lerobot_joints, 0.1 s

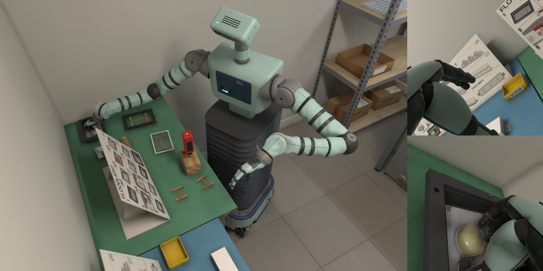R joints 30 43 10 64 30 -88 80, 513 -623 17, 0 -4 -100, 37 -93 3, 30, tips 12 10 91, 13 69 91, 5 37 59. L joints 13 74 -7 137 50 -59 65, 463 266 210, 44 -12 -89, -86 23 -45, 81, tips 13 10 103, 18 -89 104, 3 -89 105. Torso joints 246. Base. Camera 1069 595 1165, -54 -44 -71, -60 80 -4
{"right_j1.pos": 29.9, "right_j2.pos": 43.3, "right_j3.pos": 10.3, "right_j4.pos": 63.5, "right_j5.pos": 30.0, "right_j6.pos": -88.0, "right_j7.pos": 79.6, "right_grip.pos": 37, "right_thumb_x.pos": 12.0, "right_thumb_y.pos": 10.1, "right_thumb_z.pos": 90.7, "right_index_x.pos": 13.0, "right_index_y.pos": 68.6, "right_index_z.pos": 90.9, "right_middle_x.pos": 5.2, "right_middle_y.pos": 36.9, "right_middle_z.pos": 59.0, "left_j1.pos": 12.8, "left_j2.pos": 73.9, "left_j3.pos": -7.0, "left_j4.pos": 137.1, "left_j5.pos": 50.4, "left_j6.pos": -59.3, "left_j7.pos": 64.8, "left_grip.pos": 100, "left_thumb_x.pos": 12.8, "left_thumb_y.pos": 10.3, "left_thumb_z.pos": 103.3, "left_index_x.pos": 17.8, "left_index_y.pos": -89.0, "left_index_z.pos": 104.3, "left_middle_x.pos": 3.4, "left_middle_y.pos": -89.5, "left_middle_z.pos": 105.3, "t1.pos": 246.5, "forward.pos": 0.0, "left.pos": 0.0, "turn_left.pos": 0.0}

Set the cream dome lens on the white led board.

{"right_j1.pos": 29.7, "right_j2.pos": 43.2, "right_j3.pos": 10.4, "right_j4.pos": 63.8, "right_j5.pos": 30.0, "right_j6.pos": -88.1, "right_j7.pos": 79.6, "right_grip.pos": 40, "right_thumb_x.pos": 12.7, "right_thumb_y.pos": 7.5, "right_thumb_z.pos": 90.6, "right_index_x.pos": 12.9, "right_index_y.pos": 69.1, "right_index_z.pos": 90.9, "right_middle_x.pos": 5.2, "right_middle_y.pos": 37.0, "right_middle_z.pos": 61.5, "left_j1.pos": 12.8, "left_j2.pos": 73.9, "left_j3.pos": -7.0, "left_j4.pos": 137.1, "left_j5.pos": 50.4, "left_j6.pos": -59.4, "left_j7.pos": 64.8, "left_grip.pos": 100, "left_thumb_x.pos": 12.7, "left_thumb_y.pos": 10.2, "left_thumb_z.pos": 103.3, "left_index_x.pos": 17.8, "left_index_y.pos": -89.0, "left_index_z.pos": 104.3, "left_middle_x.pos": 3.4, "left_middle_y.pos": -89.4, "left_middle_z.pos": 105.3, "t1.pos": 246.4, "forward.pos": -0.1, "left.pos": 0.1, "turn_left.pos": 0.0}
